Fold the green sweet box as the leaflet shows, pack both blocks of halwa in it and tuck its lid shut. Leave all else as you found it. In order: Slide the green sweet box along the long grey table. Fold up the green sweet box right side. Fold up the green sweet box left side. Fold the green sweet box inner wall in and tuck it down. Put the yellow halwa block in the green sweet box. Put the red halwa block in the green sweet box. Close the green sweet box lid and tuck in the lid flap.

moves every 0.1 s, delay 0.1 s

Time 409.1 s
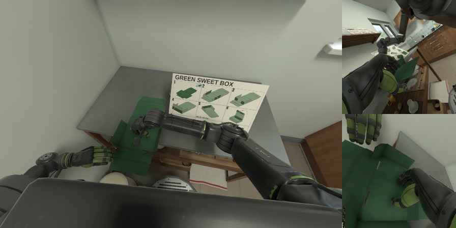C555 R461650321504600498410505543053t515513624i521581625m504581625r488582622l472583609e555602294 L427650286570570510430571491053t515487624i521419625m504419625r488418622l473416609e385596219 E505555

L520510495
L523497495
L518483496500501501500
L511471499500500500500e493486492
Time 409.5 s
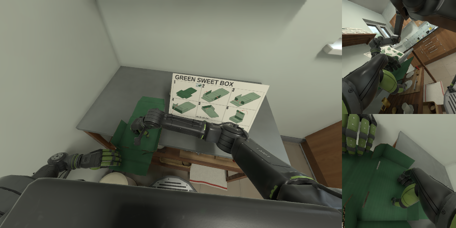C555 R461650321504600498410505543053t515513624i521581625m504581625r488582622l472583609e555602294 L435653283570571506430571494053t515487624i521419625m504419625r488418622l473416609e387599221 E505555

L506466504500498500500e491483492
L505466508500497500500e493486493
L507467513500495499500e495490495
L508469517500493499500
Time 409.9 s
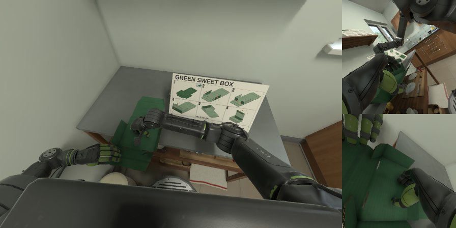C555 R461650321505600498410505543053t515513624i521581625m504581625r488582622l472583609e555602294 L437639286570571508429570492055t515489624i521419625m504419625r488418622l473416609e384593217 E505555

L508473522500492500500t500497501
L508478526501492500500
L509483529501493500500
L509488531500493500500t499497500e497504516
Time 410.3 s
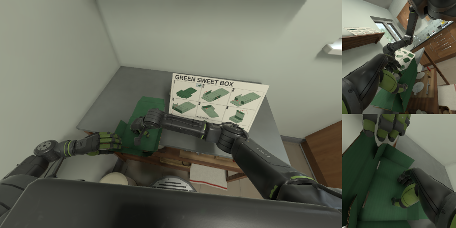C555 R461650321505600498410505543053t515513624i521581625m504581625r488582622l472583609e555602294 L440629296569571516431570484054t516488625i521419625m504419625r488418622l473416609e383591217 E505555

Ri500502500 L508492529500494500500e497504518
L506496524500495500500e498504515
Ri500502501 L502499509501498500500
L498501492501502500500t499498499
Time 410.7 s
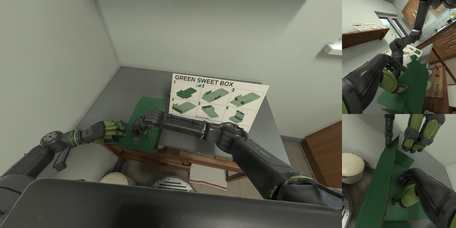C555 R461650321504600498410505543053t515513624i521581625m504581625r488582622l472583609e555602294 L443626307567571521432570479052t516486625i521419625m504419625r488418622l473416609e381593224 E505555

Ri500502501 L493506473500506500500
L489512461500509500500t498500499e502493480
Rm500499500 L487521458500511500500t498501500e502494484
L486526462500511500500t499502500e502498492
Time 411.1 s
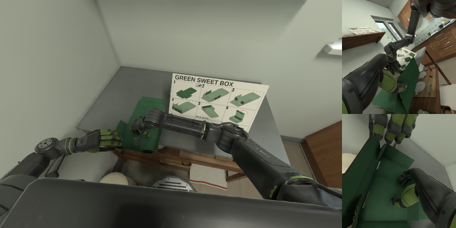C555 R461650321504600498410505543053t515513624i521581626m504581625r488582622l472583609e555602294 L439630295569571515430570485051t515485624i521419625m504419625r488418622l473416609e382591219 E505555

L492517477500508500500t501502500
L498506491
hold
Ri501502500
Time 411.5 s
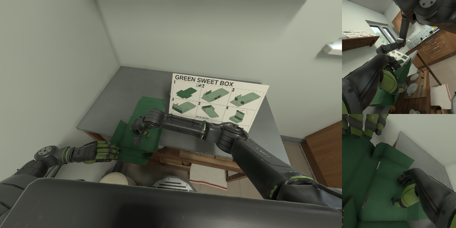C555 R461650321504600498410505543053t515513624i521581626m504580625r488582622l472583609e555602294 L436636286570571509430571492053t515487624i521419625m504419625r488418622l473417609e383591217 E505555

hold
hold
Ri500502500m500501500 L501500501
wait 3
R511484497500496501500t500505500i500496500m500495500r500495500l500495500 L487500503500499500500t500496500i500502500m500501500r500504500l500504500
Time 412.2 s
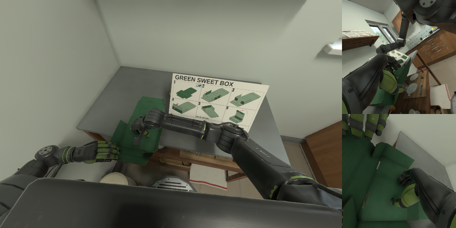C555 R461650321504600498410505543053t515513624i521581625m504581625r488582622l472583609e555602294 L436636287570571508430570492053t515487624i521419625m504419625r488418622l473416609e383591217 E505555

R519464495501492504500i500495500 L473500506500498500500t501486499i500507500m500503500
R523458494502490507500t500505500m500495500r500495500l500495500 L471498511500496501500t500495500i500502500m500501500e495496507
R528467493503488508500t500504500i500495500m500495500r500495500l500495500 L475495516499494502500t501486498i500508499m500505499e494495509
R533480492503486510500t500504500i500495500m500495500r500495500l500495500 L482491526499491504500t499505501i500499500m500502500e494496510
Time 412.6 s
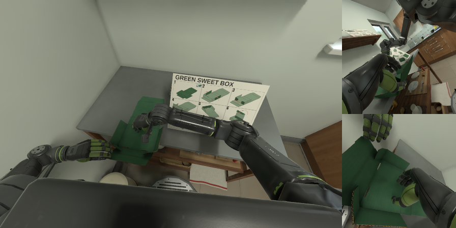C555 R467639319499600499406499535044t515517624i521577625m504576625r488577622l472578609e565599295 L427636289570571511430570489041t516478624i521424625m504421625r488422622l473420609e382590218 E505555

R537491491503485511500t500504500i500495500m500495500r500495500l500495500 L488487536499488505500i500499500e494496511
R539498490502485511500t500504500i500495500m500495500r500495500l500495500 L495483543498486506500e493495513
R536500491502485510500t500504500i500495500m500495500r500495500l500495500 L501482545496485507500e492492514
R525507494502488508500t500504500i500495500m500495500r500495500l500495500 L507483544494484507500e490489516
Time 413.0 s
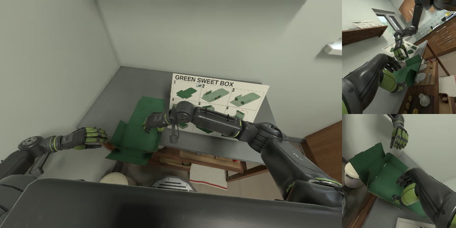C555 R481634316483599502402483514033t515522624i521571625m504570625r488570622l472572609e584597291 L421632304562576519428565476044t515482625i521424625m504423625r488422622l473420609e379588223 E505555

R511515497501493505500t500504500i500495500m500495500r500495500l500495500 L512485542493484507500e488485519
R500521498500496503500t500504500i500495500m500495500r500495500l500495500 L518486540492484506500e486479524
R494521500t500504500i500495500m500495500r500495500l500495500 L521486538491485506500
R495516500500500500500t500505500i500495500m500495500r500495500l500495500 L522488533491487505500
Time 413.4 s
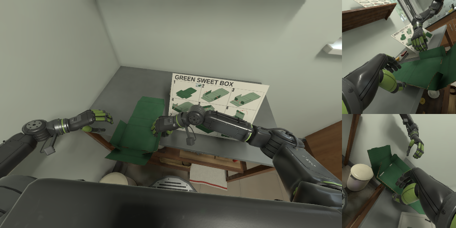C555 R486640315474597502403474501022t515527624i521564625m504563625r488564622l472565609e591599286 L425626323549584523430554453045t515483625i521423625m504423625r488422622l473420609e373581232 E505555

R497509500t500505500i500495500m500495500r500494500l500495500 L521489529492488505500
R499504499t500505500i500495500m500495500r500494500l500495500 L518491525493489504500
R500502499t500505500i500495500m500495500r500494500l500495500 L514492520494491504500e497477529
Rt500505500i500494500m500495500r500494500l501495500 L511493517496492503500
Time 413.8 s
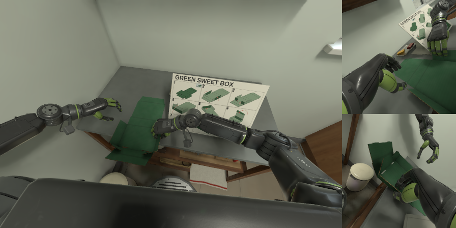C555 R485645315474597502403474501010t515532624i521558626m504557625r488557622l472559609e589601285 L433622336539590519436542435045t515483625i521423625m504423625r488422622l473420609e369566248 E505555

Rt500505500i500494500m500495500l501496500 L510493515496493502500
R500499498t499505500 L510493515496493502500
Rt500505498i500496498m500499499r500495500l500495500 L513493518495492503500
Rt502517493i499491495m500497497 L517492525493490504500
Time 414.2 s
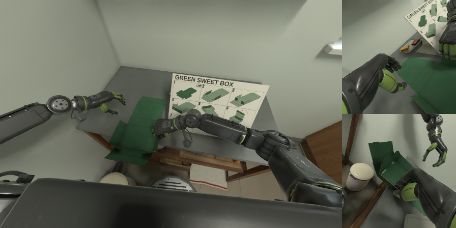C555 R484645315474597502403474501000t515537625i521553626m504551626r488551622l473553609e588601285 L437620345533593516443533425045t515483625i521423625m504423625r488422622l473420609e370568258 E505555

Rt503527487i499485493m501494496 L519489531491488505500
Rt503529486i498483492m501493496r501495497 L520488536490486505500
Rt503527487 L522487538490484506500
L523486539490484506500
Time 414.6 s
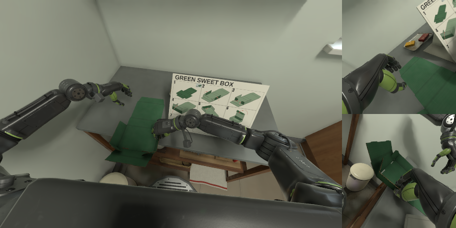C555 R484645315474597502403474501000t517540624i525552625m505550624r487548622l472549609e588601285 L444617357525596509453520414045t515483625i521423625m504423625r488422622l473420609e377579270 E505555

L523486539490484506500
Ri493484492m500494497 L523487538490485506500
L521488534491487506500
L513492519494492503500
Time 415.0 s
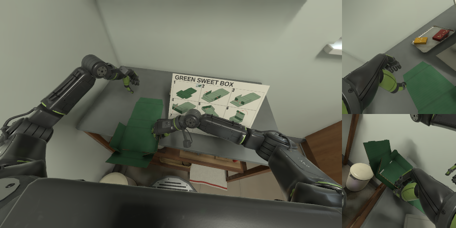C555 R484645314474597502403474501000t518539624i525551625m505550624r487547622l472549609e588601284 L453612373516599498474502404045t515483625i521423625m504423625r488422622l473420609e394585292 E505555

L504497505498497501500
hold
L500499498
hold
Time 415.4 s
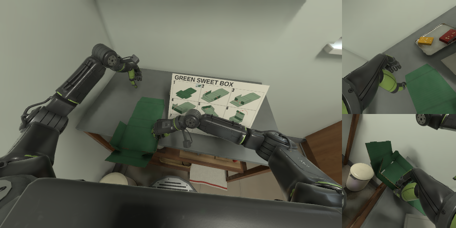C555 R484645314474597502403474501000t517540624i523552625m505550624r487547621l472549609e588601284 L456610378513599494481496402045t515483625i521423625m504423625r488422622l473420609e401584299 E505555

hold
L502499498
hold
Rt501527487i496482491
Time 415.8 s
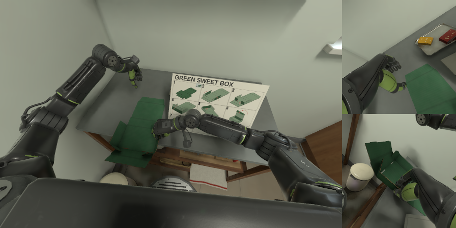C555 R484645314474597502403474501000t517540624i523552625m505550624r487547621l472549609e588601284 L457610378513599494481497402045t515483625i521423625m504423625r488422622l473420609e401584299 E505555

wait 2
R498498497504500494500t501530484i496480490m500493497r501495497
R495496495508501489500t502533482i496478489
R494495494510501487500m500492496 L501499498
R494495494510502487500t503533482
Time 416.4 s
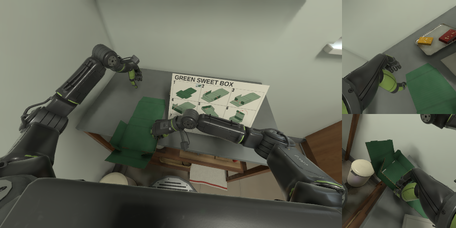C555 R483645314482598507402482500000t516540623i521552625m505550624r487546621l472549609e586600286 L456610378513599494481497402045t515483625i521423625m504423625r488422622l473420609e401584299 E505555

R494495494510502487500
R494496494510502487500i499477488
R494496494510503487500 L502499499
R494496493511503488500
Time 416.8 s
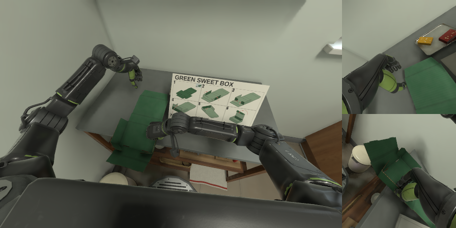C555 R482643312502598522400502502000t516540623i520552626m504549624r487545620l472549609e579599291 L457610378513599494481497402045t515483625i521423625m504423625r488422622l473420609e401584299 E505555

R495497493512503490500
R496498491513503491500 L501498498
R498498491514502493500
R499498491515501496500 L502499498
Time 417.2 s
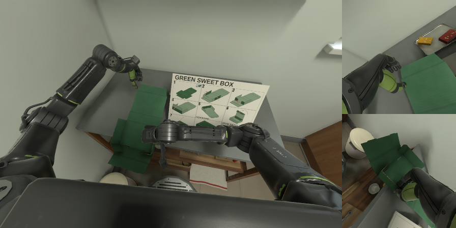C555 R480642310520590540402518509000t516540623i520552625m504549624r488545620l472549609e568601293 L457610378513599494481497402045t515483625i521423625m504423625r488422622l473420609e401584299 E505555

R500499494510500498500
Rt502533482i499477488r501497499
hold
hold
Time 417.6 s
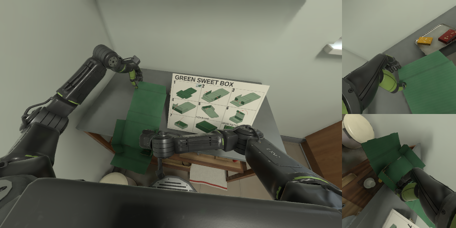C555 R480642308522584550402519511000t516540623i520552625m504549624r488545621l472549609e567602292 L457610378513599494481497402045t515483625i521423625m504423625r488422622l473420609e401584299 E505555

L508502504500502501500
L516506508501504502500
L518508508501505502500
R501499499 L515508505501504501500
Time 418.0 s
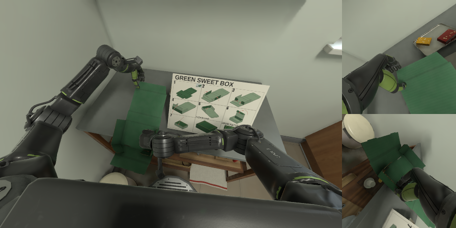C555 R480642308522584550402519511000t516540623i521552625m504549624r488545621l472549609e567602292 L460612380512599494478497403045t515483625i521423625m504423625r488422622l473420609e404584301 E505555

L510508499502503500500
L505508493503502500500
R500499499499500500500 L500508489504501500500
R501499500498500500500 L497509488504500499500
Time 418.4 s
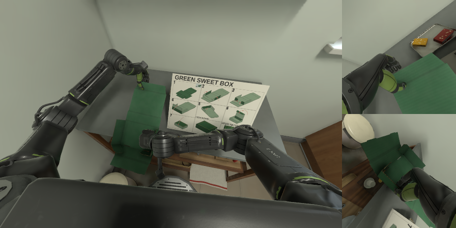C555 R479642308522584550402519511000t516540623i521552625m504549624r488545621l472549609e567602292 L464616380511599496473499404045t515483625i521423625m504423625r488422622l473420609e405587299 E505555

R502499502496501501500 L497512492
R502500503494501501500 L498514497502499499500
R502499504492500502500 L500517503
R502499505490500502500e505492505 L500519506500499500500
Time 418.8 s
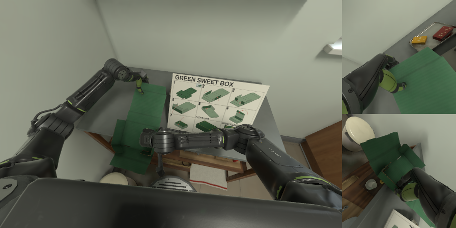C555 R480642309521588543402519510000t516540623i521552625m504549624r488546621l472549609e568601293 L463622378512599500474504404045t515483625i521423625m504423625r488422622l473420609e403591296 E505555

R502499506489500502500 L500521506500498500500
R502499506489500502500 L499520506500498499500
R502500506488500503500 L499522505500498499500t501500500
R502501506488500503500t501533482 L499522504i500502501
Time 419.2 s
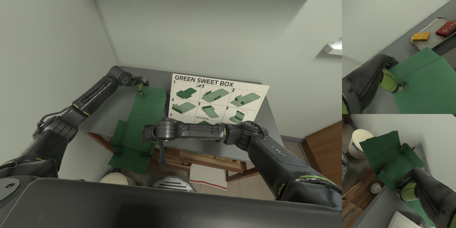C555 R480643311518594528402517506000t516540623i521552625m504549624r488546621l472549609e570598294 L463632381513599500476503403046t515483625i521422625m504423625r488422622l473420609e406594296 E505555

R502501505489500502500 L499522503500498500500
R502501505489500502500 L499522503500498500500
R502501505489500502500 L499522502500498500500
R502502505489500502500 L498522501500498500500i500503499
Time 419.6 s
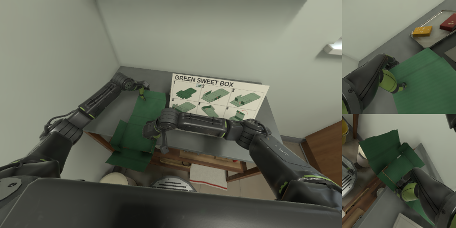C555 R480644313515598513401515504000t516540623i521552625m504550624r488546621l472549609e571597295 L462640383513599499478502402047t515484625i521422626m504423625r488422622l473420609e408596295 E505555

R502502504490500502500 L498521501500498499500t501499499
R502502503492501501500 L498519500i500503499
R501503502495501501500 L499510499500499500500
R501505501497500501500 Lt501499500i500503500
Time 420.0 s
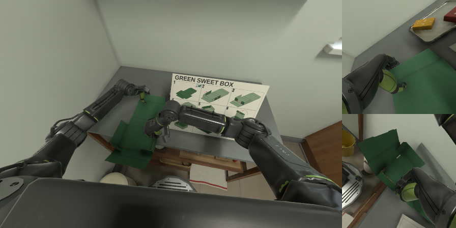C555 R481645314512599498401512502000t516540623i521552625m504550624r487546621l472549609e570597295 L461650383514599499480502402046t515484624i521423625m504423625r488422622l473420609e410599294 E505555

R502506500 L501499499
R502508500 Lt500499501
hold
R502508500t504534481i499480490
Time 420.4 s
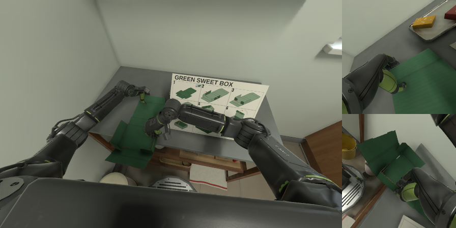C555 R480645315510599495401511501000t516540623i521551625m504549624r488546621l472549609e570597295 L461651384514599499481501402045t515483624i521423626m504423625r488422622l473420609e410599295 E505555

hold
Lt501500500
L500499499502500499500
L498498497508501498500i500503499
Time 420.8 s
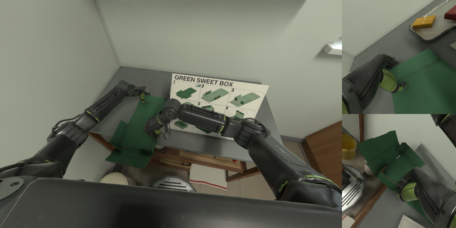C555 R480645315510599495401511501000t517540623i520551625m504549624r488546621l472549609e570597296 L461651384514599499481501402045t515483624i521423626m504423625r488422622l473420609e410599295 E505555

L497497493515502497500
L496496490518501497500e481510474
L496496489518501497500t499502500
L496497488517501496500
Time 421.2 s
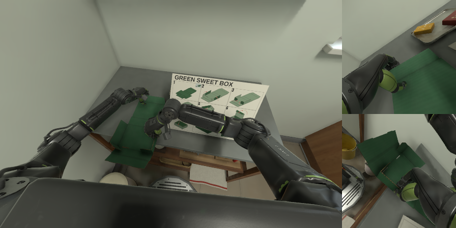C555 R480645315510599495401511501000t517540623i520551625m504549624r488546621l472549609e570597296 L460649382518597519480522405042t516481624i521424625m504423625r488422622l473420609e405602288 E505555

L497497486515501497500i500501500
L496498485511500498500t499504500
L496499484507500498500
L497499487504500499500t499504500i500501500
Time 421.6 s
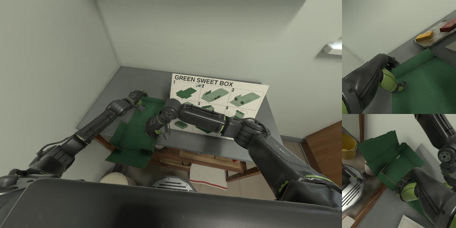C555 R480645315510599495401511501000t517540623i520551625m504549624r488546621l472549609e570597296 L459648377522591536480541411043t515482624i521424625m504423625r488422622l473420609e401608276 E505555

L498500491
L500500499499500500500t499504501
L502501507494500501500
L503501515489500503500t500503501i500502501
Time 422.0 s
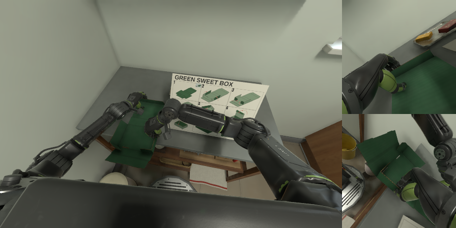C555 R480645316511599495401511501000t517540623i520551625m504549624r488546621l472549609e570597296 L458648376522591535480539410047t514485625i521423625m504423625r488422622l473420609e400608275 E505555

L504503519485499505500
L505503517484499508500
L505503512485499510500t500499500
L504502509486499511500t500498499i500501499
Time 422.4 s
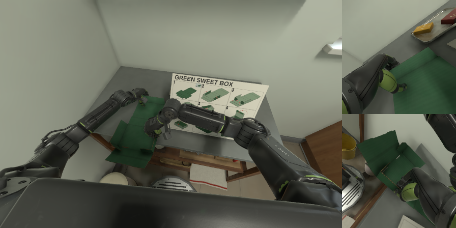C555 R480645316510599495401511501000t517540623i520551625m504549624r488546621l472549609e570597296 L460650382511598514478516404049t515487625i521425626m504423625r488422622l473420609e405601289 E505555

L504500507488499511500t500497499i500499499
L503498504493499507500t500497499
Lt500498500
L500499499500500501500
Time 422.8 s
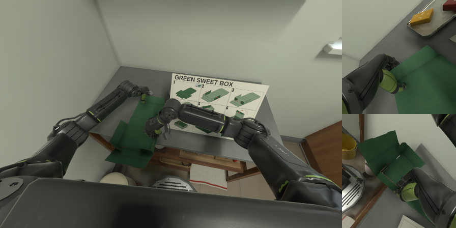C555 R480645315510599495401510501000t517540623i520551625m504549624r488546621l472549609e570597295 L460650383501600502479502402045t515484624i521424625m504423625r488422622l473420609e411599295 E505555

L500499499
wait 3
L500499500
hold
L500499500
hold
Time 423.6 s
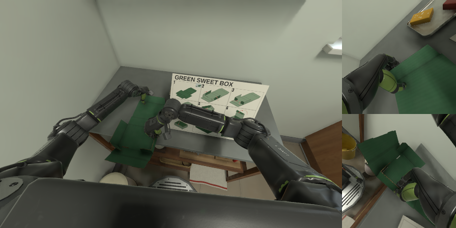C555 R480645315510599495401510501000t517540623i520551625m504549624r488546621l472549609e570597296 L460650383500600502478502402045t515483624i521424625m504423625r488422622l473420609e411599296 E505555

L500499500
hold
R502506499 L500497499499500500500t500510500i500490500m500490500r500490500l500492500
R502504499 L501493499497500500500
R502501498502501498500 L502487498496501501500i500492500
R502499497505501498500 L503481497495501502500r500498500l500497499
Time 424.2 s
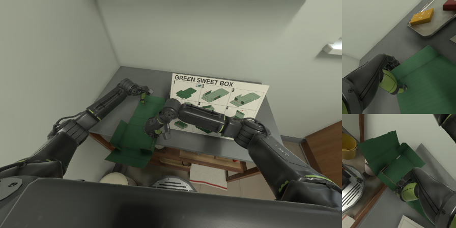C555 R480645315511599495401511501000t517540623i520552625m504549624r488546621l472549609e570597295 L460648383500600499478499402062t515491624i521415625m504414625r487413622l472413610e411598296 E505555

R501497494509501498500 L504472497494501502500
R500496491514500497500 L507464496492501502500
R499495489517500497500 L508460494492501502500e505479518
R499495490517500497500 L509463492492501503500
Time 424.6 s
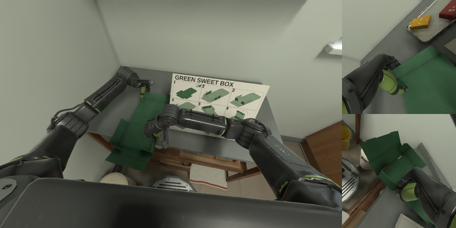C555 R480644313515598511401514504000t517540623i520552625m504549624r488546621l472549609e571597295 L462636381497599489477489403065t515493624i521413625m504413625r487413622l472411609e412593300 E505555

R499497491516500497500 L508467491491501503500
R499497491515500497500 L510470490491502502500
R499498491514500497500 L509473489492501503500
R499499491514500497500 L509475486492501503500
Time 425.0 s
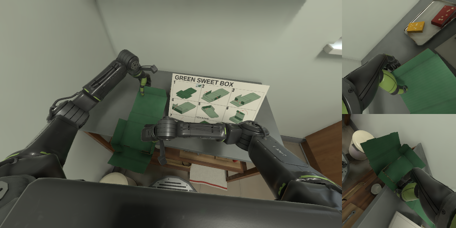C555 R480643311519592533402517507000t517541623i520552625m504549624r488546621l472549609e570598294 L465622377493597477476476406065t515493624i521413625m504413625r487413622l472410609e415585307 E505555

R499499491514500497500 L507478485491501503500
R499499491513500498500 L506480484492501502500
R500499492513500498500 L504484483492501502500
R500499493512500498500 L503486482493501503500
